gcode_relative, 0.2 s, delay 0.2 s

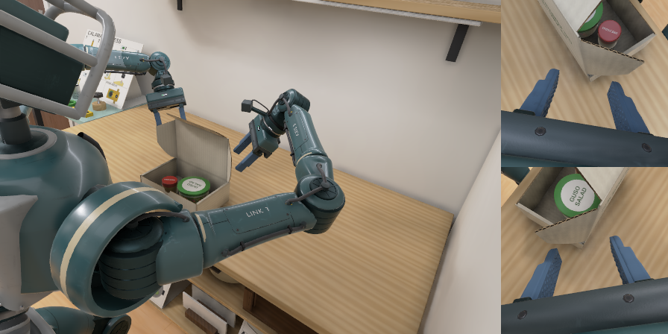R 502 -71 149, -25 53 -81, 71 67 22, 60. L 501 184 146, -24 -53 -81, -73 65 -21, 60. Base. Camera -145 -535 597, 72 47 -51, 59 -81 8

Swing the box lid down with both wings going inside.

T1 G91 G1 X-11.8 Y9.5 Z-1.0 A0.1 B-1.5 C0.4 S60.0
T2 G91 G1 X-11.9 Y-8.4 Z-0.8 A-0.1 B-1.4 C0.2 S60.2
